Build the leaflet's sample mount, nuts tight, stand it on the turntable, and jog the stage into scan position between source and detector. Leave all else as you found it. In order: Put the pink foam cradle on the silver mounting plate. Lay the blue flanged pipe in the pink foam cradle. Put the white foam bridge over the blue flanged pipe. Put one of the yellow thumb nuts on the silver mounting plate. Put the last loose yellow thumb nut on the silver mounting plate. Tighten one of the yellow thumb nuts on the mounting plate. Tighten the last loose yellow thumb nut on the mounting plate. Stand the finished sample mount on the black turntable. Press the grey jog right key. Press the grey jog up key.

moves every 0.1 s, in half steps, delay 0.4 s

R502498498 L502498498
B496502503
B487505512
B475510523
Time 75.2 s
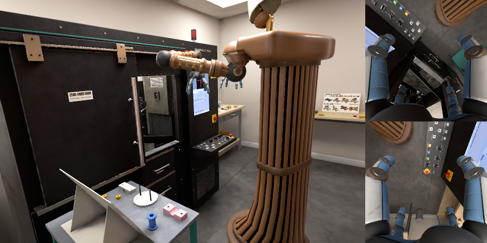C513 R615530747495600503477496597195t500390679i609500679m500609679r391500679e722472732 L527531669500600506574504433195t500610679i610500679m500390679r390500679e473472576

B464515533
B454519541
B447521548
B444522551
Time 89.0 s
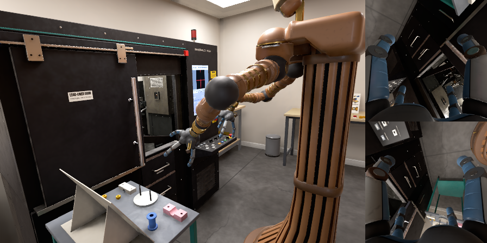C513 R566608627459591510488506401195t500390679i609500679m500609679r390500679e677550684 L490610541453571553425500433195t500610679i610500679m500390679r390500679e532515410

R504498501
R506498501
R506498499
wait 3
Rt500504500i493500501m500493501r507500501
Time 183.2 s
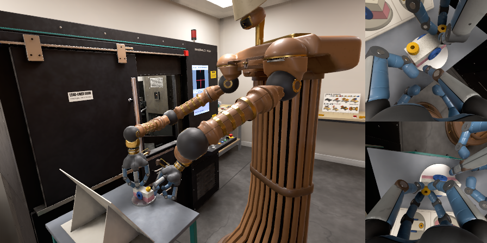C513 R431639494500600500494500400020t500480679i520500678m500520679r479500678e477571588 L455652491431570482434449555015t500500679i534500632m500466632r466500632e507556411

R502498500500602500500e518532480
R502498498500600502500
R502496500500600502500
R502496500500600500500t500509496i490501495m499487493e521528475
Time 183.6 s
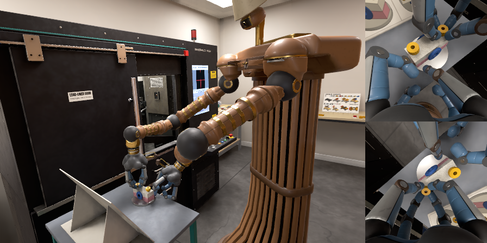C513 R431639494500600500432500426020t500480679i520500678m500520679r479500678e482579585 L455652491431570482434449555015t500500679i534500632m500466632r466500632e507556411

R502498498500602500500
R502498500500606502500e521526473
R502496500500606502500
R504496499500604500500
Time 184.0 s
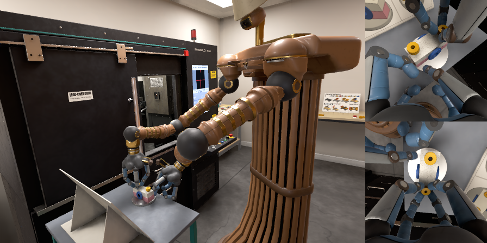C513 R431639494500600500400500495020t500480679i520500678m500520679r479500678e487586581 L455652491431570482434449555015t500500679i534500632m500466632r466500632e507556411

R504498499500606500500e520524471
R502498500500606502500
R502496500502604502500
R504496499502588502500e514512472 Lt500496498
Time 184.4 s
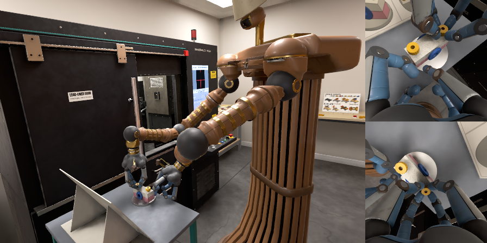C513 R431639494500600500427501569020t500480679i520500678m500520679r479499679e492593575 L455652491431570482434449555015t500500679i534500632m500466632r466500632e507556411

R504498499500548502500i490499495m500486493r511501494
hold
R502496498500500500500
hold
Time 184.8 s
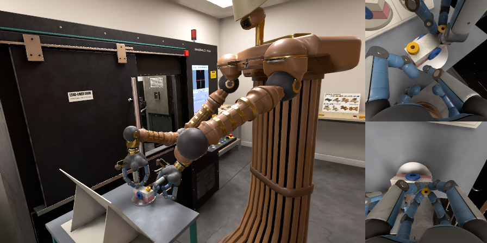C513 R431639494500600500499500600020t500480679i520501678m500520679r479500678e497598569 L455652491431570482434449555014t500500679i534500632m500466632r466500632e507556411

hold
hold
Lt500497498
hold
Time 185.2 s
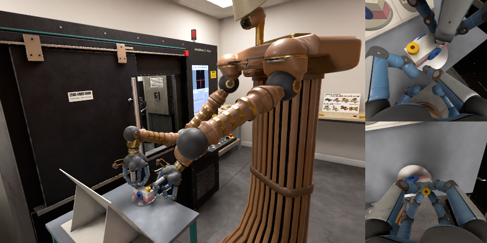C513 R431639494500600500501500600020t500480679i520500678m500520679r480500678e498598569 L455652491431570482434449555014t500500679i534500632m500466632r466500632e507556411

R502494502
Lt500497499
hold
Lt500498499
Rt500507496i491500496m500488494r509500495 Lt500497498
R502496500500498500500t500503498i496500498m500495497r504500498
R502496500500496500500t500499500i501500500m500501500r499500500 Lt500499499
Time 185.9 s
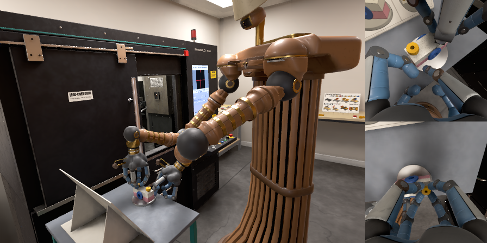C513 R431639494500600500501500600020t500480679i520500678m500520679r480500678e498598569 L455652491431570482434449555014t500499679i534500632m500466632r466500632e507556411

R502496500500494500500t500499500
R502496500500492500500t500499500i502500500m500502500r498500500
R502496500500486500500t500498500m500502500r498500500
R502494500500478500500t500495500i504500500m500505500r496500500
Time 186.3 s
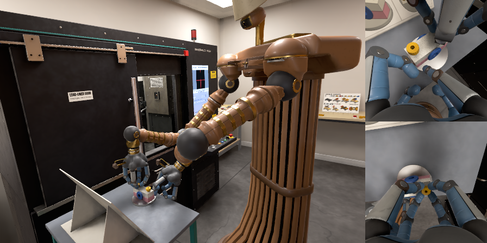C513 R431639494500600500500500600021t500479679i520500679m500521679r479500679e498598569 L455652491431570482434449555014t500500679i534500632m500466632r466500632e507556411

R500494502500452500500t500493500i507500500m500506500r494500500
R500498502500420500500i506500500m500505499e476478522
R502500502500402500500
R502498502500398500500e471470527
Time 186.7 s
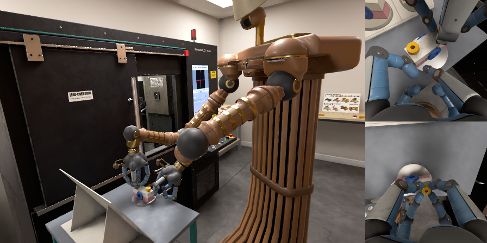C513 R431638494500600500491500600026t500477679i522500679m500523680r477500679e497597570 L455652491431570482434449555015t500501679i534500632m500466632r466500632e507556411

R502498500500398500500 Lt500498499
R500498502500398498500
R502498500500400498500e470466521
R500498500500400498500
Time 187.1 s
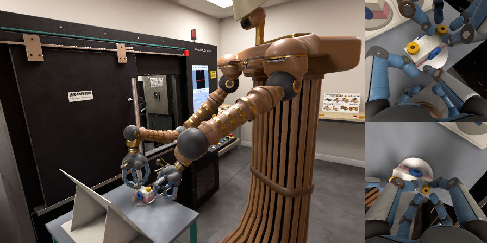C513 R431638494499600500435500576038t500471679i529500679m500528679r471500679e492593575 L455652491431570482434449555015t500500679i534500632m500466632r466500632e507556411

R502498500500398498500
R502498502500398500500e473462518 Lt500497499
R502498502500400500500
R500498500500400498500
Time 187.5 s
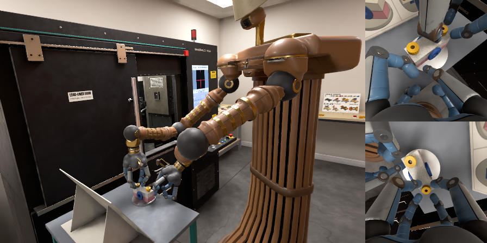C513 R431638494499600500400499508038t500471679i529500679m500529679r471500679e486586581 L455652491431570482434449555015t500500679i534500632m500466632r466500632e507556411

R500498500500398498500e476462511 Lt500497498
R502498500500398500500 Lt500499499
R502498500500400500500 Lt500497498
R502498500500400498500e477462507 Lt500499499
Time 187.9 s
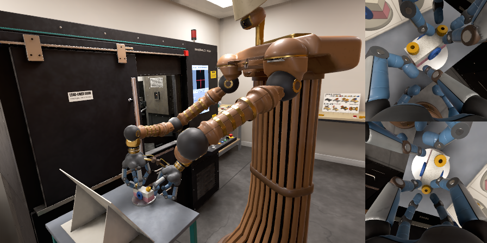C513 R431638494500600500431500428038t500471679i529500679m500529679r471500679e481578585 L455652491431570482434449555014t500500679i534500632m500466632r466500632e507556411

R502498500500400498500 Lt500499499
R500498500500402500500
R502498500500404500500e482464504
R502498502500404500500
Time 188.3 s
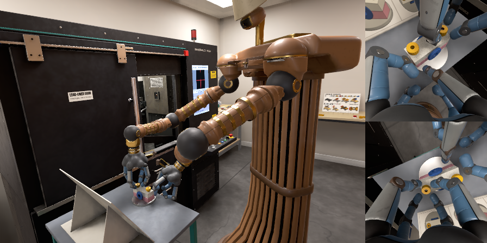C513 R431638494499600500492500400038t500471679i529500679m500529679r471500679e476570588 L455652491431570482434449555014t500500679i534500632m500466632r466500632e507556411

R502498502500404500500
R502498500500404500500
R502498500500404500500e485466497
R500498500500402500500
